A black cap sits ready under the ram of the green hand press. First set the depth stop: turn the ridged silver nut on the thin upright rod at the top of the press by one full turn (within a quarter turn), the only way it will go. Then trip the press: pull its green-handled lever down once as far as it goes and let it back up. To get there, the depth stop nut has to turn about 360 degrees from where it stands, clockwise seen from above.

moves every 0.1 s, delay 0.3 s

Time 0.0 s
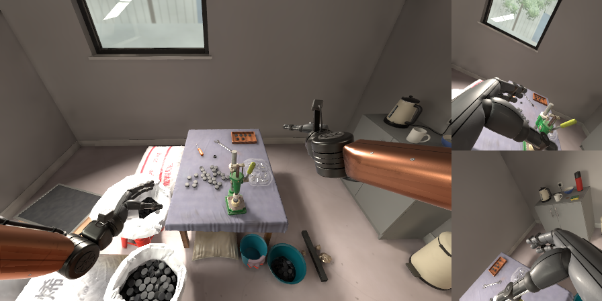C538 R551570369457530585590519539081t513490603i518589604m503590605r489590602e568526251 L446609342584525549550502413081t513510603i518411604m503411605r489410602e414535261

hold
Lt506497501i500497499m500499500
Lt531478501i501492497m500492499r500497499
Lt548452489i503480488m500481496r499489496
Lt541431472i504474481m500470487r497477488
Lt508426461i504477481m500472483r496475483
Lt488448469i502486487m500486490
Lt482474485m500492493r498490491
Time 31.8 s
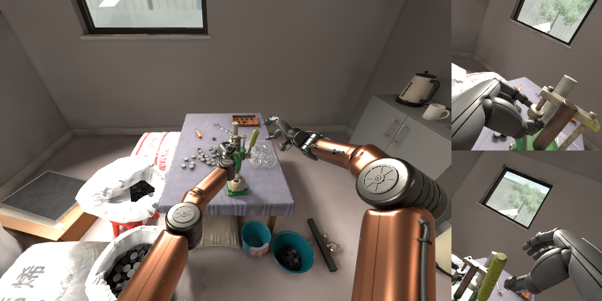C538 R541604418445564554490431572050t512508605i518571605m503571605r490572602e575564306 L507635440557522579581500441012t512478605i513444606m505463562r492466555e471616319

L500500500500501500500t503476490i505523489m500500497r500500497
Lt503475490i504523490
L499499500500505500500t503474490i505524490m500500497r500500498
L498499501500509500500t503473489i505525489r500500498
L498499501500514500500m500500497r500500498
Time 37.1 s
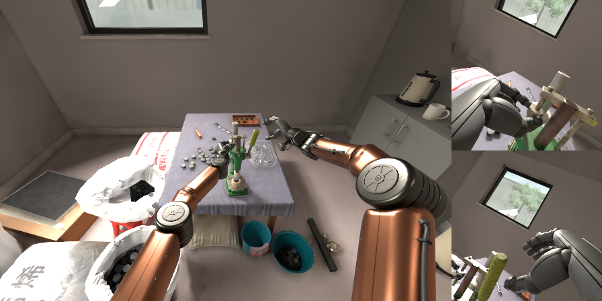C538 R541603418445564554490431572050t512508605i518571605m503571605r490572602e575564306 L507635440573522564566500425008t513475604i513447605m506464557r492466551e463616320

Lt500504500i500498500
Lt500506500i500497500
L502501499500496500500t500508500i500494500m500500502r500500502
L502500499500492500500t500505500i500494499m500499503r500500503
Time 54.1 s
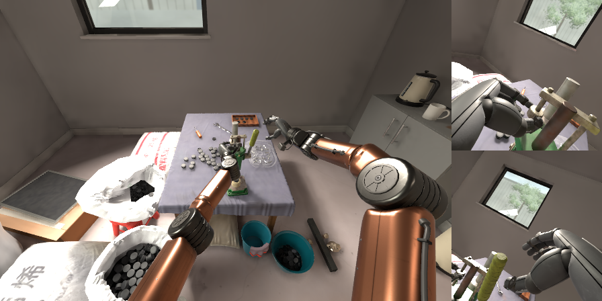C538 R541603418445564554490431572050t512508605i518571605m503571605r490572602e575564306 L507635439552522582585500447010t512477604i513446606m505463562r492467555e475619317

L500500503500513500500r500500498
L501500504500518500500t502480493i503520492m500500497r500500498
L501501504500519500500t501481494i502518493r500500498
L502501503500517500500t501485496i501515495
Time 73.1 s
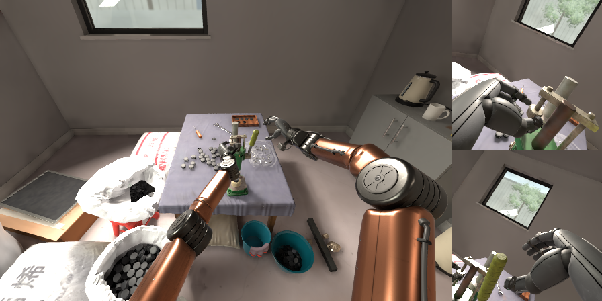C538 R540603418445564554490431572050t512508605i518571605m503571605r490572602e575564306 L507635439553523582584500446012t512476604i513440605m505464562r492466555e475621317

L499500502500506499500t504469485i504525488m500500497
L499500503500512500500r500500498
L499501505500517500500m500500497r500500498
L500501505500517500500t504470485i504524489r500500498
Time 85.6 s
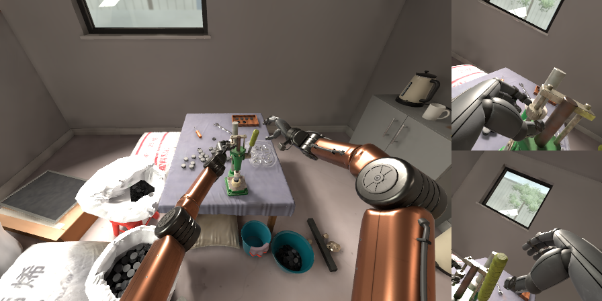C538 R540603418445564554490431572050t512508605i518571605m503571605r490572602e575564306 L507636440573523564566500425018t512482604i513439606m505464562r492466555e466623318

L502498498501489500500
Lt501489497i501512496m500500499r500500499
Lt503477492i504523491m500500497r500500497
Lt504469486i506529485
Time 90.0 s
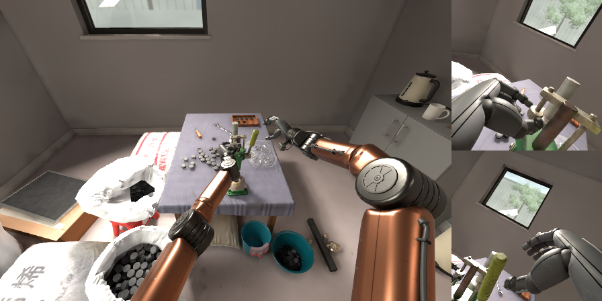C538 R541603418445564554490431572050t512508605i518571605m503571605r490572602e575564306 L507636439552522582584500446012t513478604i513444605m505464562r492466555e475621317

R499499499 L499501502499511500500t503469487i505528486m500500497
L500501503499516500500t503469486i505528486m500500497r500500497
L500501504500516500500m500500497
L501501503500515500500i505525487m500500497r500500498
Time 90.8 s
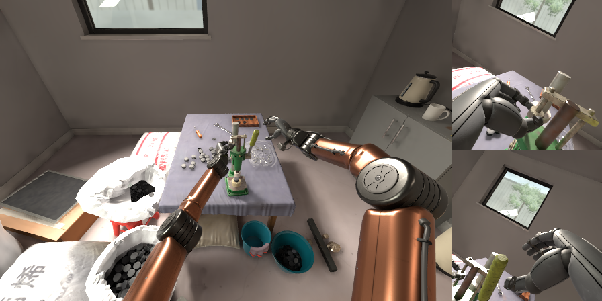C538 R541603418445564554490431572050t512508605i518571605m503571605r490572602e575564306 L507636441574522564566499424007t513476604i513450604m505463557r492466552e466620319

Lt499503499i499495500
Lt500503500
R500499499 L501499499
hold
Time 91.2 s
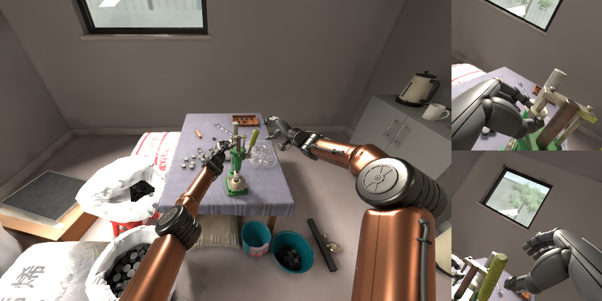C538 R540603418445564554490431572050t512508605i518571605m503571605r490572602e575564306 L507636441577522560562499421012t513479604i514446604m505463558r492466552e467618319

hold
L501501499500498501500
L501500498500494501500
L499499497501488500500
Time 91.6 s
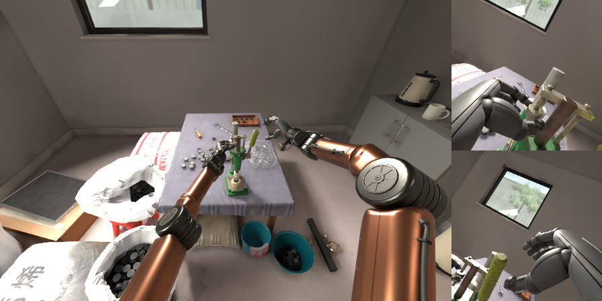C538 R540603418445564554490431572050t512508605i518571605m503571605r490572602e575564306 L507636440577522560562499421016t513482604i513444604m505463558r492466552e467619319

L498498496501483500500t499494500i499496501m500500504r500500503
L500497496501481500500
L503497497501482500500t499495500
L502498499500488500500
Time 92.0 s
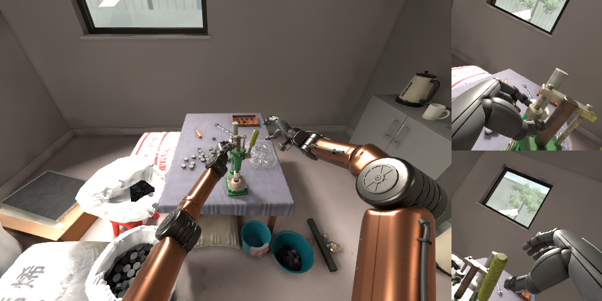C538 R541603418445564554490431572050t512508605i518571605m503571605r490572602e575564306 L507636440568523569571500430016t513481604i513443604m505464559r492466552e468624318

L500499500500496500500t501493498i501508499m500500499
L499500500t502481494i503520495m500500498r500500498
Lt504471487i505529488m500500497
L498500500500503500500t504469485i504526487m500500497r500500497
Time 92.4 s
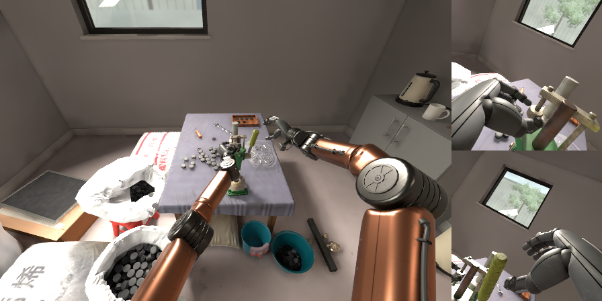C538 R540603418445564554490431572050t512508605i518571605m503571605r490572602e575564306 L507636440552523582584500446013t512477605i513439605m505464562r492466555e476620317

L498500501500506500500t504468485i505527488m500500497
L499501503500512500500t504469485i505524489m500500497r500500498
L500501506500517500500t503475489i503517493r500500498
L501501505500517500500t503480492i502511496m500500497r500500498
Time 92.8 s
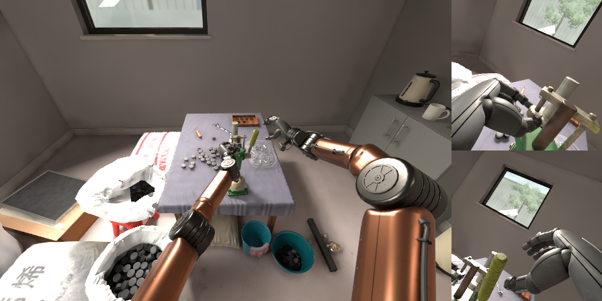C538 R541603418445564554490431572050t512508605i518571605m503571605r490572602e575564306 L507636440555522581583500444005t512473604i513448603m506464559r492466552e473623317

L502502504500514500500t502484495i501507498r500499498
R500501502 L503502503500513501500t501490498i501503500m500499499r500499499
L503501502500509501500t500495499i500501500m500500501r500500501
Lt499500500i500499500
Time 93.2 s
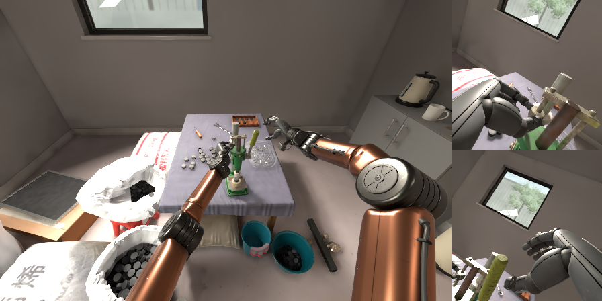C538 R541603418445564554490431572050t512508605i518571605m503571605r490572602e575564307 L507636441571522567569500427006t513475604i514450603m506463555r492466550e466622319

R501501501 L507502499499499500500t499501499i500497500
L504500499500495500500t499503500i500497500
L501498497501489500500t500502500
R500499499 L500497495501483500500t500494500i499495501m499500507r500500505e504514496
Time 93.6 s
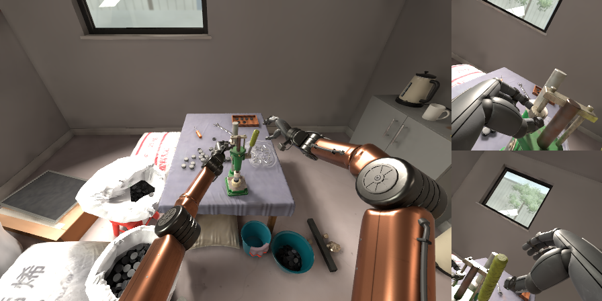C538 R540603418445564554490431572050t512508605i518571605m503571605r490572602e575564306 L507636441577523560562500421011t513478605i513447604m506463556r492466550e466620319

L500497496501480500500t501487497i500506499m500500506r500500504
L503497497501481500500t502477492i502518495m500500502r500500501
L501498499500488500500t505469486i505528488m500500497r500500498
L500498500
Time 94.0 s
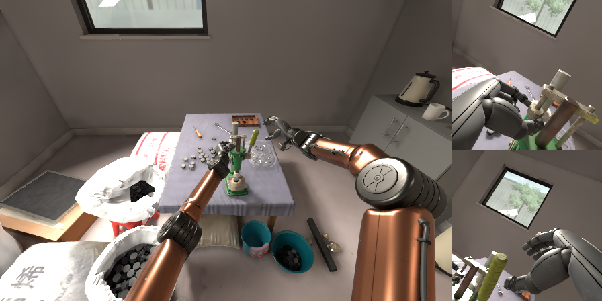C538 R540603418445564554490431572050t512508605i518571605m503571605r490572602e575564306 L507636440564523574576500435012t512477605i513442604m505464560r492466553e469624317

Lt505470486i505526488m500500497r500500498
Lm500500497r500500498
L499499501500503500500i505524489r500500498
R500500500 L499499501500506500500t504472487i504523490m500500497r500500498
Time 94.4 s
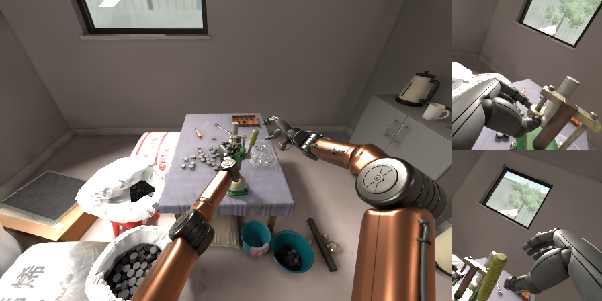C538 R541603418445564554490431572050t512508605i518571605m503571605r490572602e575564306 L507636439553523582584500446006t512474604i513447604m505464558r492466552e476620317

L499499503500511500500t504473488i504522491r500500498
L499500505500517500500t504474489i504520491m500499498r500499498
L499500505500517500500t504475490i503520492r500499498
L500501504500515500500t504476490i503518492m500499499
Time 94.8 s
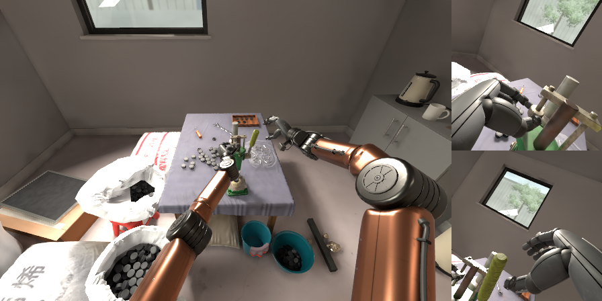C538 R541603418445564554490431572050t512508605i518571605m503571605r490572602e575564306 L507636439557523579581500441006t512474604i513447604m505464554r492466550e471623318

L502501503500514500500t503479492i503515494r500499499
L501500502501509500500t501491497i501506498
L502500501501504500500t499500500i500499501r500500501
Lt500502500i500497501m500501501r500501501
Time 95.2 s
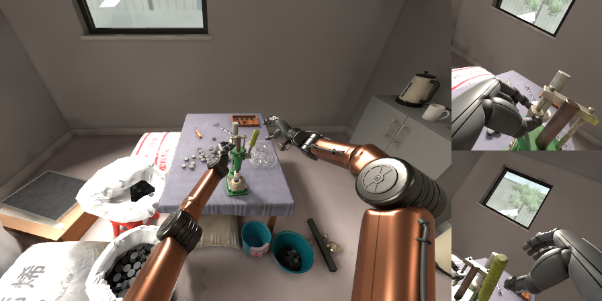C538 R541603418445564554490431572050t512508605i518571605m503571605r490572602e575564307 L507636441574523564566499425007t512475604i513448603m505463553r492465548e467620320

R500500500 Lt500503500i500495501
hold
L500498500t500502500
hold
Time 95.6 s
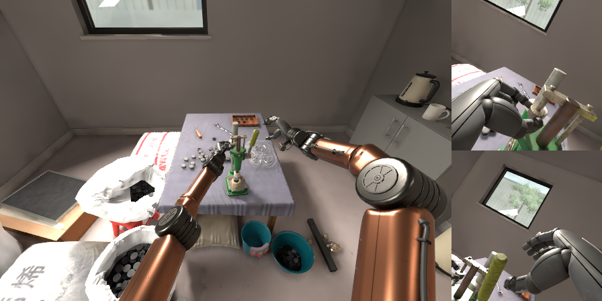C538 R541603418445564554490431572050t512508605i518571605m503571605r490572602e575564306 L507636440577522560562500421011t512478604i513445604m506463553r492465548e467619319

L500499500t500503500m500500502r500500502
R500500500t500502500i500496501m500496500r500497500 Li499499500m500500505r500501504
R496503503t500504500i500495501m500495500r500495500 L497499497499500502500t500502500i499498500m500500505r500501505
R492508506i500495500m500495500r500495500 L492497493498499503500t501504500i500494500m500500505r500501504
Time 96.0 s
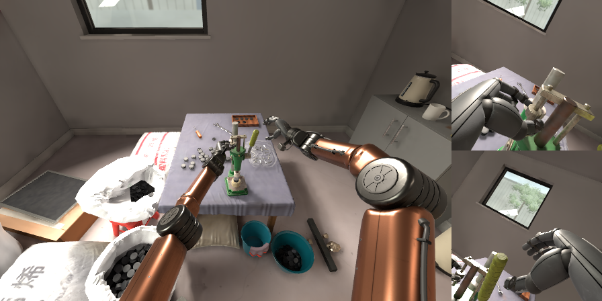C538 R540603418445564554490431572050t512508605i518571605m503571605r490572602e575564306 L507636441577522560561500421014t512480604i513443605m506463554r492465548e467618319

R486512509t500504500 L485494489498497503500t500515500i500483501m500500504r500500503
R484514511t500504499i500496499 L483491485498497503500t501523501i500473500
R485513511500501500500t500501500i500501500 L481489482498498502500t500521500i500476499m500500502e459510495
R486512510t500503500i500497500m500496500r500496500 L479488480498498502500t500515498r500500501e458504494
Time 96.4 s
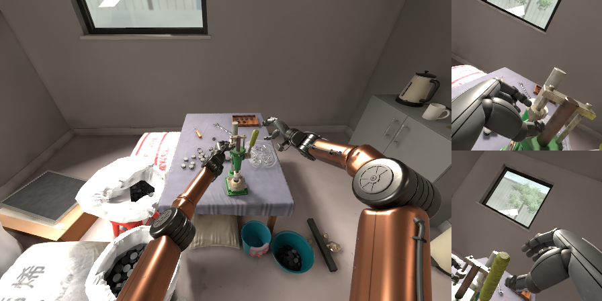C538 R538606420445564554490431572042t512511605i518566606m503566605r490567602e573567309 L505635439575526560562500422021t512484604i513438605m506464560r492466554e456625319

R488509508t500509500i500492500m500491500r500490500 L479488479497498503500e462502493
R492507506t501508499i500495500m500498500r500494500 L481487479497498503500
R496504503t500502500m500498500 L483486481498499503500
R499501500501501500500t500499500i500495500m500495500r500495500 L484486482498499503500
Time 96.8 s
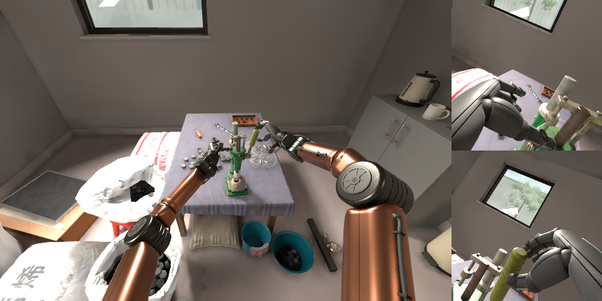C538 R532612425446564554491432572036t512515605i518563605m503563605r490564602e569573313 L495631431572531563566500425058t512508604i513412604m506464562r492466555e438628316

R501502495502501500500i500495500m500495500 L487488486497498503500
R502506488503500500500m500495500 L492490489497498502500
R503512479504499501500t501514497i500494498m500497499r500496500 L497493493498499502500
R504519472505500501500t502526492i499488496m500494497 L499497498
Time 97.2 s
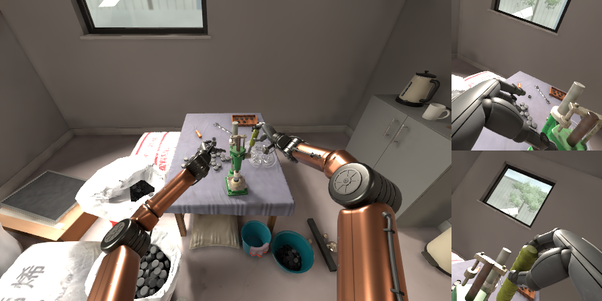C538 R530613426446564555491431572026t513518605i518556605m503557606r490556602e569574313 L488626423568536563568500427060t512510603i513412604m506464562r492466556e428626313

R505526467507500501500t503531488i499485494m500492496
R505531466508500501500t501520493i499488496m500493497 L500499500
R506536468508500501500t500516494i500487496m501490497r500498500
R506539471508500501500t499513495i500488496
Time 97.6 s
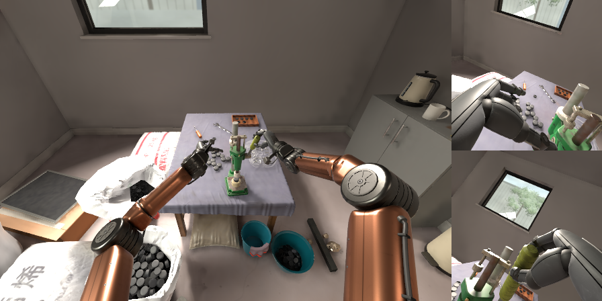C538 R531619416445559559492426567017t514525603i517554605m503556605r490552602e576572310 L486624421566540563569500428060t512511603i513412604m506464562r492466556e426625313

R505543474508499500500t498512496i500491497m501491498
R505545478508499500500t498511496i499495498m500494498
R505547483508500501500t498510497i499497499m500495499r500497499
R504549487507500501500t498509497i499499500m500495499
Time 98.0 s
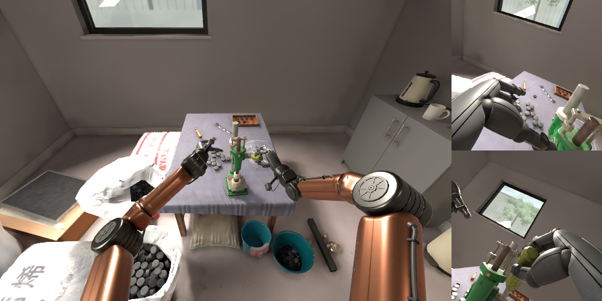C538 R532634403445550567493417556014t515526604i518550604m504556605r490550603e582581310 L486623421567540563569500428060t512511603i513412604m506464562r492466556e426625313

R504549491507499501500m500493498
R503547496506499501500i500499500r501495498
R502542500505500501500t500514496i500498499m499491497
R502538502504500500500t501518495i500496499m499489497
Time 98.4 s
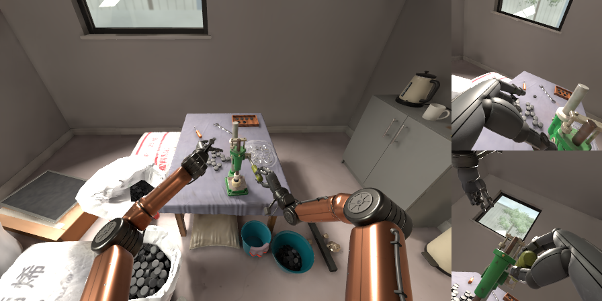C538 R533653396444540573494411545018t513523604i517550604m504558606r489553603e582601313 L486623421567539563569500428060t512511603i513412604m506464562r492466556e426625314

R501533504502499500500t503522493i499493497m499486495r501492497
R500528505500499500500t507526491i499488496m500482494r501491497
R499524506499500500500i499487495m500480493
R499525507498500500500t509526490i498485494
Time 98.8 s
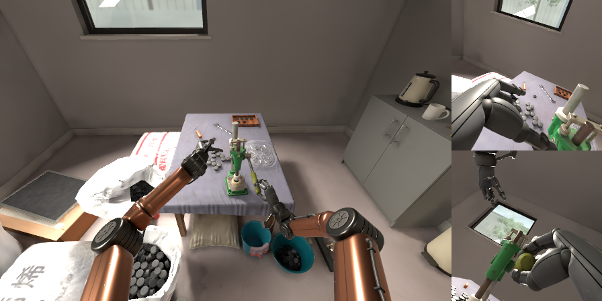C538 R534669396444530577496406533021t509523603i518552605m504562607r489555603e578620313 L486623421567539563569500428060t512511603i513412604m506464562r492466556e426625314

R498523507497499499500t507526489m499482495r501494498 L501502502
R498520507496499499500t507525490
R498514506t508527489
R498511506495500499500t509528488i498483493
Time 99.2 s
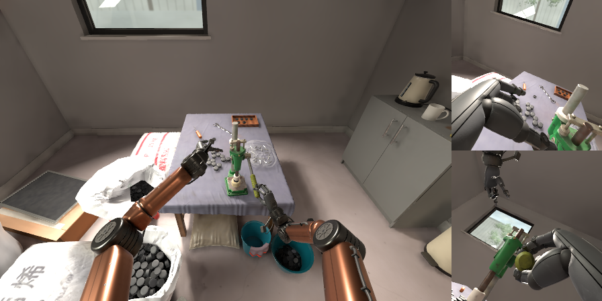C538 R534676397443524579497404527021t508526603i519554605m504565606r488553602e572631313 L486623421566539563569500428060t512511603i513412604m506464562r492466556e426625314

hold
R498508505
hold
hold
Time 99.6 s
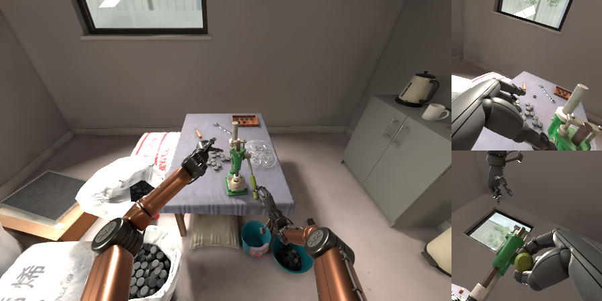C538 R534679398443521579497403524023t507525603i519555605m504566606r488554602e570635312 L486623421567539563569500428060t512511603i513412604m506464562r492466556e426625314

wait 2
Rt509528488i498482493m500478494 L500501503
L500502504
hold
Rm499478495
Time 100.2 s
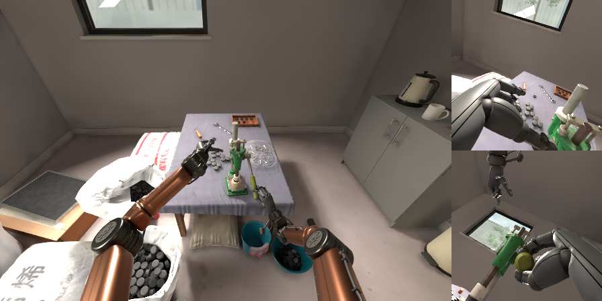C538 R534679398443522580497403524022t507526603i520554605m504567606r488554602e570635312 L486623421567539563569500428060t512511603i513412604m506464562r492466556e427625314

hold
hold
R498497502492500499500
R499485499490500498500
R500471497488499498500i496481493m500476494
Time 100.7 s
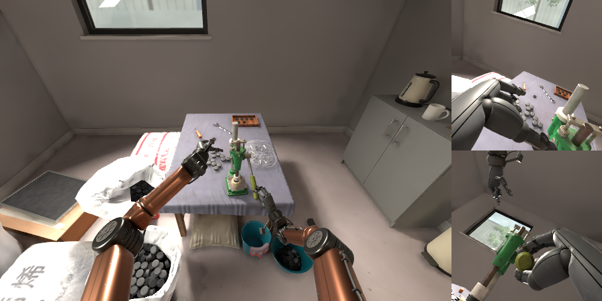C538 R534679398443522579497403525022t507526603i521554605m504568606r489550601e570635312 L486623422567539563569500428060t512511603i513412604m506464562r492466556e427625314

R500460496488499498500
R499454499488500498500
R499453503489500499500t508525490i498483494m500482495r500503502
R499453507490499499500t507523491i499485494m500485495
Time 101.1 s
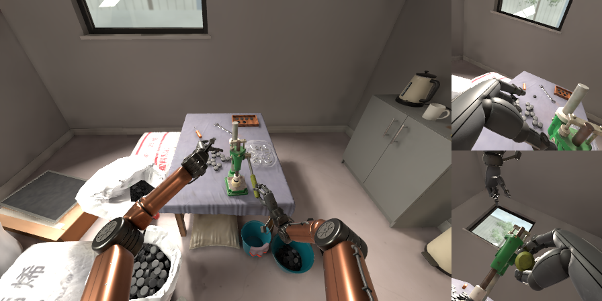C538 R534670396443530577496406534021t507526603i519554605m504565607r489548600e579615313 L486624421567539563569500428060t512511603i513412604m506464562r492466556e427625314

R498454511490499499500t506519493i499487495m500488496r500505503
R498454515490500499500t503516495i499489497m500489497
R497456519491500499500t502513496i498490497m500490497
R497457522491499499500t500511497i498490497m500491497
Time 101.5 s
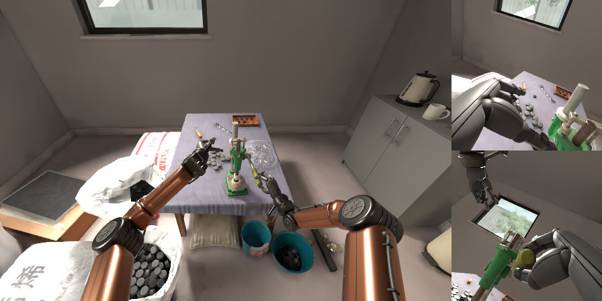C538 R534650397444542572494412547018t510526603i519554605m504561607r489546600e583591312 L486624421567539563569500428060t512511603i513412604m506464562r492466556e427625314

R497460525492499499500t499509497i498490497r500507503
R496462529492500499500t498508497i499490497m501492497
R496465531492500499500t497507498i499488496m501493498
R497470531493500499500i500489497m501495499r500497499
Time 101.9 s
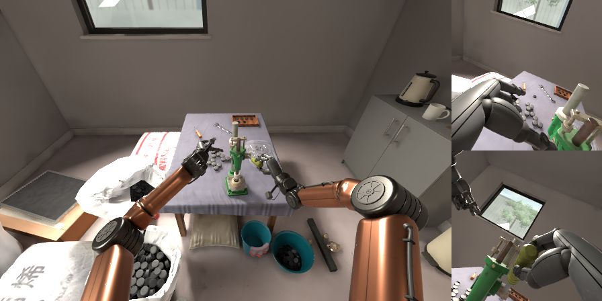C538 R533632405445552565493419559018t512528603i518556606m503560607r490545600e579576309 L486624421567540563569500428060t512511603i513412604m506464562r492466556e427625314

R497475529494500500500t498512496i499489496m500495498r500495498
R498482524495501500500
R500487519497501499500t498510497i499493498m500497499r500499500
R501491513499500499500t500504499i500498500m500499500r500501501
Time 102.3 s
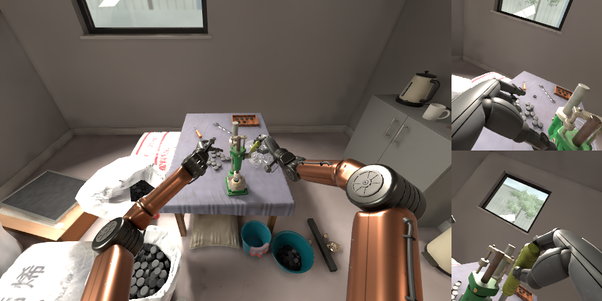C538 R531618418445561558491427568018t510525603i518554605m504558606r489550602e573572311 L486624421567540563569500428060t512511603i513412604m506464562r492466556e427625314

R501494508500500500500t501500500i501502500m500502500r500503501
Rt500498500i501503500m500504500r500505500
Rt500498499i501505500m500506500r500507500
R501501501t500486500i500517500m500515500r500520500 L500500500
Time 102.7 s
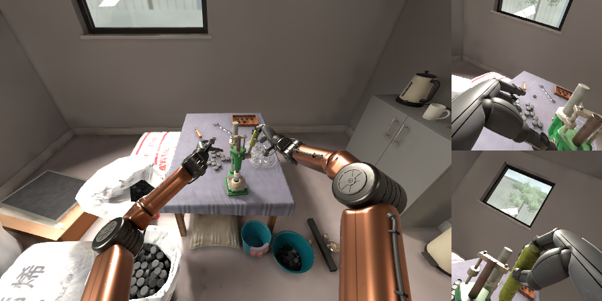C538 R530613425446564554491431572020t510523604i518554605m503557606r489549602e569574313 L486624421567540563569500428060t512511603i513412604m506464562r492466556e427625313

Rt501474499i500524500m500517500r500526500
Ri499519500m500516500r500521500
Rt501489500r500512499
Rt501499501
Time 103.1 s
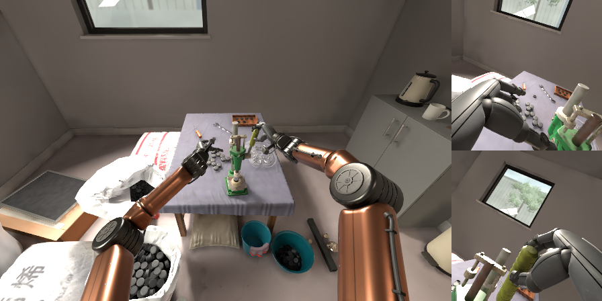C538 R530613426446564555491431572042t511513604i519566605m503568606r489564603e569574314 L486624421566540563569500428060t512511603i513412604m506464562r492466556e427625314

R499500499
Rt500502500
hold
hold
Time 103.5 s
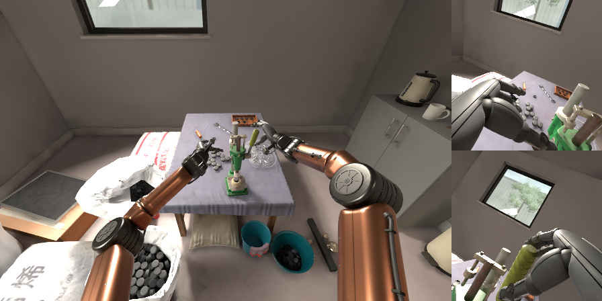C538 R530613426446564555491431572072t513496604i518580605m503581606r489581602e569574314 L486624421567540563569500428060t512511603i513412604m506464562r492466556e427625314

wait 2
R501498499t500492499i500507500m500509500r500506500
R503495498
R507491493i500506499r500506500
R511486488i500503499m500502499r500505500
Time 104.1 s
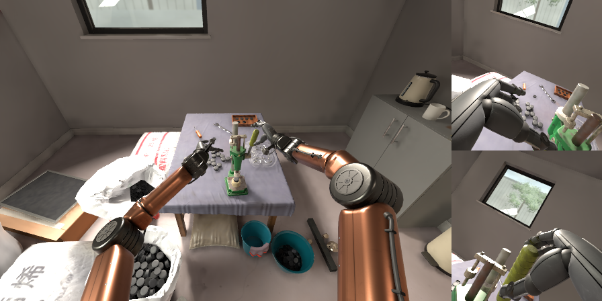C538 R530613426446564555491431572071t513497604i518581605m503581606r489581602e569574313 L486624421567540563569500428060t512511603i513412604m506464562r492466556e427625314

R516480483
R520476480
R523473477499500500500
R524471476
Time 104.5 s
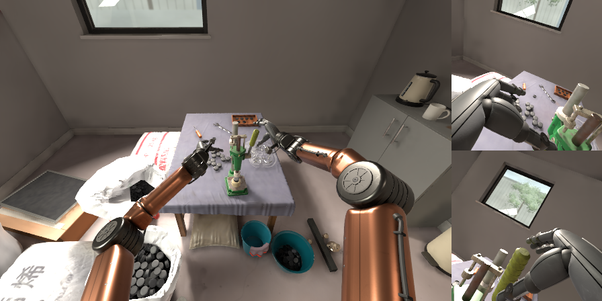C538 R534609422446564555491431572081t512490603i518589604m503589605r489590602e573567309 L486624421567540563569500428060t512511603i513412604m506464562r492466556e427625314

R522474477
R518478481
R513484487
R507490492
